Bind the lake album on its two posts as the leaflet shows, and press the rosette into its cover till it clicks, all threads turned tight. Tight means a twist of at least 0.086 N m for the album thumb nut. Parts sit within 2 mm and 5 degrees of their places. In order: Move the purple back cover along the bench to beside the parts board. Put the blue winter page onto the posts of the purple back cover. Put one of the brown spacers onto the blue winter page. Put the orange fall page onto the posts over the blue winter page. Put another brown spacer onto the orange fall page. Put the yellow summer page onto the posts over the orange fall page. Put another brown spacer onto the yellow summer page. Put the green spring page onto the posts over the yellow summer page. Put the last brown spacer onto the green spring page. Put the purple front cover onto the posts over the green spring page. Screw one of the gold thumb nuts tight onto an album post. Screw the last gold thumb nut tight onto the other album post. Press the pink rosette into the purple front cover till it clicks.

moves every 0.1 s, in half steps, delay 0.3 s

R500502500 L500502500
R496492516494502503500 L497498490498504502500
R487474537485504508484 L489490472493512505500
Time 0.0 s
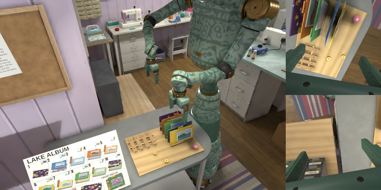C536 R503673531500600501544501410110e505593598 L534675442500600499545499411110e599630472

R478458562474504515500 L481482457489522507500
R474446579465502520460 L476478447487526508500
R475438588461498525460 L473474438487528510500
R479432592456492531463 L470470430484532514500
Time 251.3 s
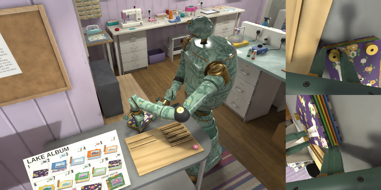C536 R501734494438554444540584537000e561717592 L474729473500600500436500577029e537670437

L500502500500396498500
L500502500498394500500
L500500500498396500500
L502502500500396500500
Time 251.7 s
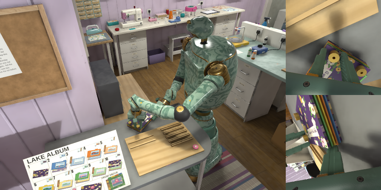C536 R501734494438554444540584537000e561717592 L474729473500600500400500510029e536669436

L500502500500396500500
L500502500500394498500
L500500500500396498500
L502500500500396500500
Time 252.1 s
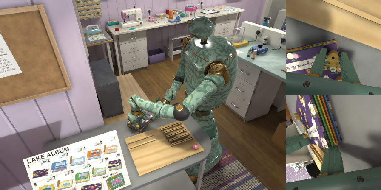C536 R501734494438554444540584537000e561717592 L474729473500600500422500437029e536666436

L502500500500396500500
L502502500500396500500
L500502500498396500500
L500502500498396498500
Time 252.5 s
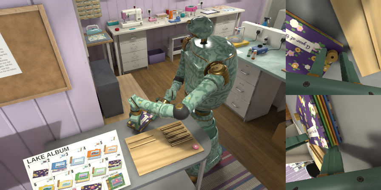C536 R501734494438555444540584537000e561717592 L474728473500600500479500402029e535665435

L500502502500396500500
L502502500500396500500
L502500500500396500500
L500502500500394500500
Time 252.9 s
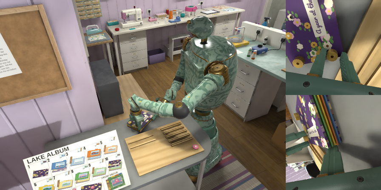C536 R501734494438555444540584537000e561717592 L474729473501600500562499421029e534662435

L500502500500400500500
L500500500500422500500
L502500500500446500500
L502502500500474500500
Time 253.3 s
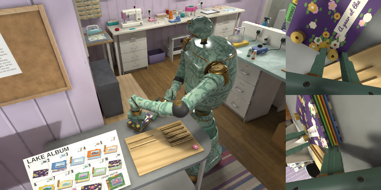C536 R501734494438555444540584537000e561717592 L474729473500600500599500487029e534660435

L500502500500492500500
hold
L500502502500500500471
hold
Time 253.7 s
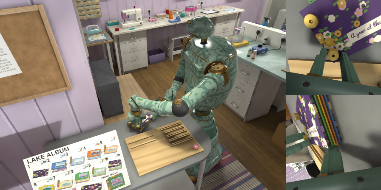C536 R501734494438555444540584537000e561717592 L474729473500600500598500520029e534659435

hold
hold
L502500500500508500500
L502500500500544500500
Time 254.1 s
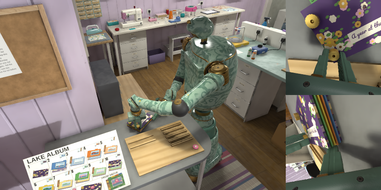C536 R501734494438555444540584537000e561717592 L474729473500600500598500520020e534659435

L500500500500582500500
L500500500500600500500
L502502500502604500500
L502500500502604500500
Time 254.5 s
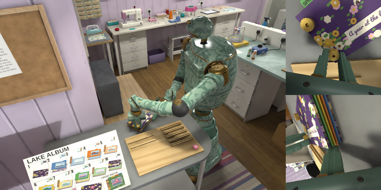C536 R501734494438555444540584537000e561717592 L474729473500600500600500499020e534659435

L502500500502604500500
L500500502500606502500
L500500502500606502500
L500502500502604500500
